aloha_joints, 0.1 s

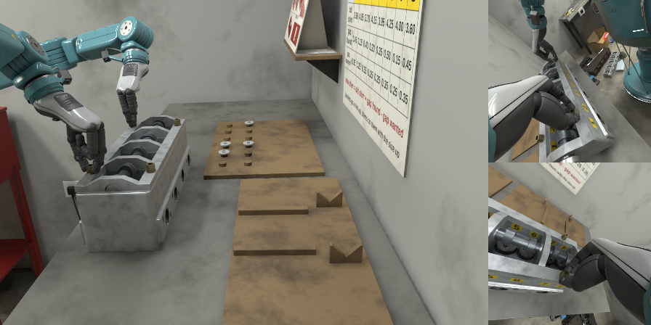R joints 147 11 -117 109 95 -83 122, 495 -68 147, 0 0 -100, 83 -56 0, 2, tips 15 34 124, 16 58 125, 7 44 63. L joints 115 49 -89 82 128 -82 -60, 535 218 148, 0 0 -100, 8 100 0, 2, tips 16 -35 123, 16 -59 125, 7 -44 63. Torso joints 203. Base. Camera 702 -809 430, 9 92 -38, 99 -12 -4
[2.001, 0.850, -1.550, 1.423, 2.241, -1.437, -1.045, 0.02, 0.016, -0.035, 0.123, 0.016, -0.059, 0.125, 0.007, -0.044, 0.063, 2.563, 0.192, -2.037, 1.895, 1.667, -1.452, 2.126, 0.02, 0.015, 0.034, 0.124, 0.016, 0.058, 0.125, 0.007, 0.044, 0.063, 0.203, 0.000, 0.000, 0.000]

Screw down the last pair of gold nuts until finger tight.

[1.983, 0.662, -1.550, 1.155, 2.304, -1.760, -1.519, 0.00, 0.016, -0.047, 0.119, 0.019, -0.044, 0.119, 0.007, -0.045, 0.062, 2.511, 0.047, -2.053, 1.655, 1.877, -1.671, 2.432, 0.00, 0.017, 0.049, 0.120, 0.019, 0.044, 0.120, 0.007, 0.044, 0.063, 0.204, 0.000, 0.000, 0.000]
